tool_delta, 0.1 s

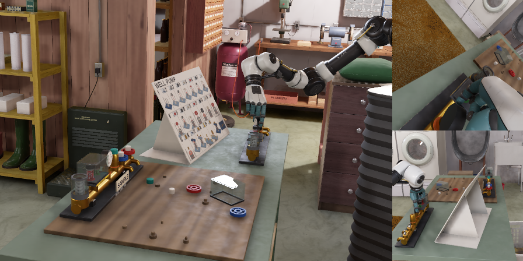R 259 494 1853, 0 100 0, 11 0 -99, 40, tips 11 9 124, 16 85 126, 6 44 70, -9 41 61, -21 39 56. Base. Camera 1482, 1 28 96, 100 -4 0

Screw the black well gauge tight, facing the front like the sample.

R500501499500500496496t502502500i499497499m500500504r499500502l500500502 B500500500
